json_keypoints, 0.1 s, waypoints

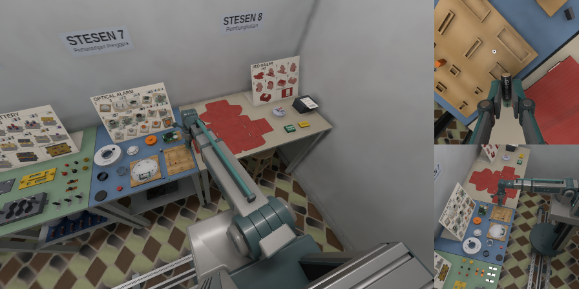R 608 113 56, -2 17 -98, 72 -69 -14, 13. Base. Camera 23 144 830, 55 -21 -81, -35 -94 0
{"arm": {"points": [610.0, 92.6, 174.7, 595.8, 124.6, 58.7, 619.3, 102.0, 54.3]}, "base": [0.0, 0.0, 0.000]}

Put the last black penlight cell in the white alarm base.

{"arm": {"points": [592.7, 160.1, 194.0, 581.1, 191.4, 78.0, 587.4, 166.4, 73.6]}, "base": [0.1, -0.7, 0.000]}
